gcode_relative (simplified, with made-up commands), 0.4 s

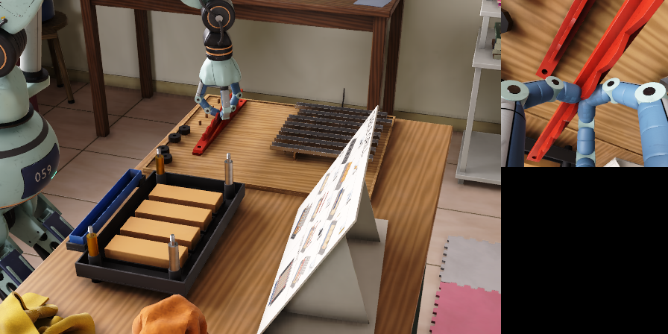R 428 178 869, 1 0 -100, 100 8 1, 2, tips 0 -11 132, 6 5 131, -4 5 131. Base. Camera 1010 -1247 1585, -30 82 -48, 94 33 -1

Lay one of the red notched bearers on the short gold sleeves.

G91 G1 X-7.1 Y-91.0 Z29.2 A0.1 B-0.6 C-0.5 S12.0
